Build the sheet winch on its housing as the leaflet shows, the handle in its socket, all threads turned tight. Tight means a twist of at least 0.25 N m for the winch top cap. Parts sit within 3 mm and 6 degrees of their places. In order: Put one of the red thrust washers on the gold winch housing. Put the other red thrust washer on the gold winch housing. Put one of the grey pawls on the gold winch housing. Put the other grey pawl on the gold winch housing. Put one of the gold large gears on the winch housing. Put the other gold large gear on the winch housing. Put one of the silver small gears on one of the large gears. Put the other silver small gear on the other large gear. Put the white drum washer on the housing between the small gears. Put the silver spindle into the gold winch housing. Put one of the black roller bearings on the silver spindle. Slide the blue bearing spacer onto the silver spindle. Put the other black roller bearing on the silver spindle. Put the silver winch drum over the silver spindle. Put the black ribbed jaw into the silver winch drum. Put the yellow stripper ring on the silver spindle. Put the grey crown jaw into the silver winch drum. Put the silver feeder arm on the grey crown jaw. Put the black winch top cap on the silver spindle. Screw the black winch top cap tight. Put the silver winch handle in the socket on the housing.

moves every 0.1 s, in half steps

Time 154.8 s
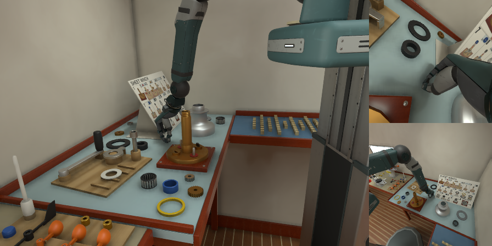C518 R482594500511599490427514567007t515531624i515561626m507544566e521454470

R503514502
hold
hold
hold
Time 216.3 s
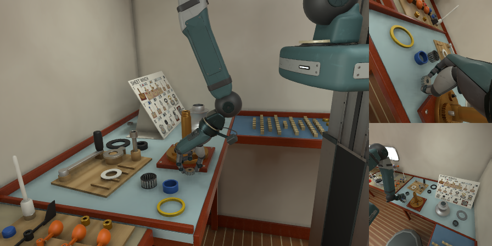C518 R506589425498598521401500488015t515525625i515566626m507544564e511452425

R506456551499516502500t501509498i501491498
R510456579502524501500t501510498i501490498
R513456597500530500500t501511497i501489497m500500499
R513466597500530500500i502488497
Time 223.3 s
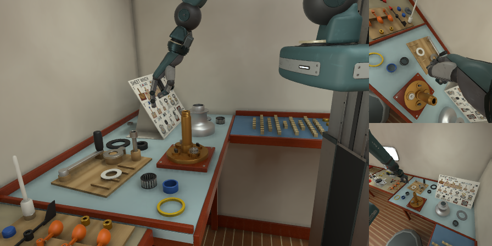C518 R496537439528596502405528514000t534580594i529611621m505539568e551402425

Rt500498500 B500500498
B500500492
Rt499500500 B500500482
Rt499500500 B500500472
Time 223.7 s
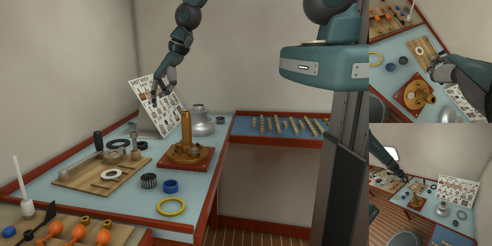C518 R496537441528596502405528516000t533578595i529610621m505540564e551402426

B500500463
R501500503 B500500455
B500500447
B500500439
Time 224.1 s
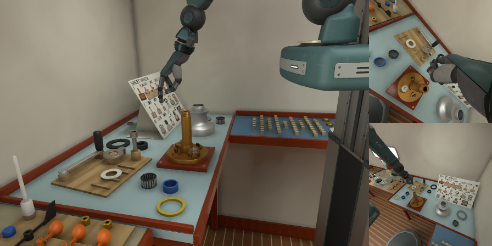C518 R501537455528596498408528528000t533578595i529610621m505540564e554402433

B500500433
B500500427
B500500423
B500500420
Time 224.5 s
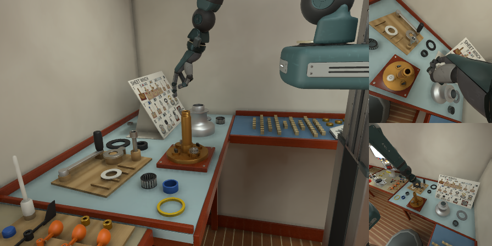C518 R512537476527596492416528546000t533578595i529610621m505540564e559402444

R502500501500502500500 B500500417
B500500415
B500500414
B500500415
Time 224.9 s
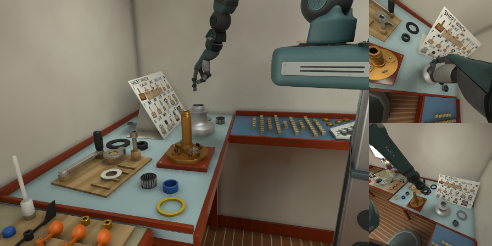C518 R530537498524596486430528566000t533578595i529610621m505540564e568402455

B500500417
B500500420
B500500424
B500500429
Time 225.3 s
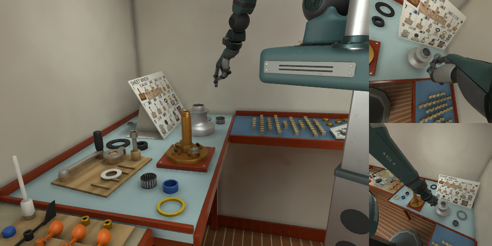C518 R552537513520596480447528580000t533578595i529610621m505540564e579402463

R500500500 B500500435
B500500441
B500500449
R500500500 B500500457
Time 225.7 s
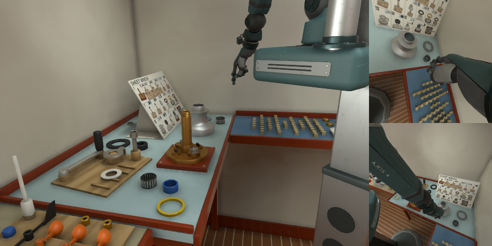C518 R570537521517596477462528588000t533578595i529610621m505540564e588402467

B500500465
B500500474
R498500499500498500500 B500500484
hold
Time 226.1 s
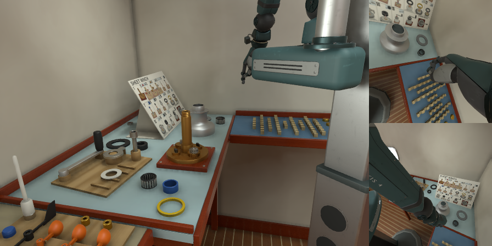C518 R579537524515596476469528591000t533578595i529610621m505540564e592402468

B507500499
B519500501
B533500501
B544500502
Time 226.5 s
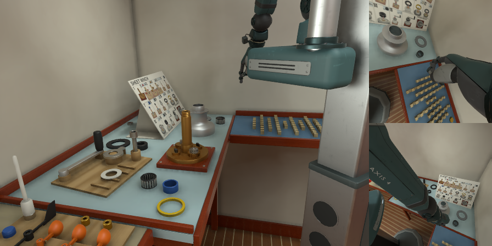C518 R576537530515596476469527591000t533578595i529610621m505540564e589402475

R498502503500500500500 B553500502
B560500502
B565500502
B566500502
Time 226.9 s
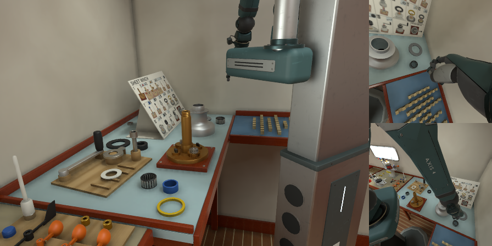C518 R564537551515596477468527591000t533578595i529610621m505540564e577402496

B563500502
R501498498 B557500502
B549500501
B538500501
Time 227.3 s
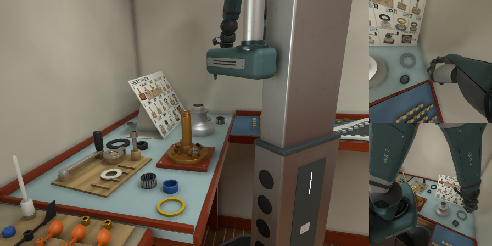C518 R551537573515596476468528591000t533578595i529610621m505540564e565402517

B526500501
B512500500
hold
hold
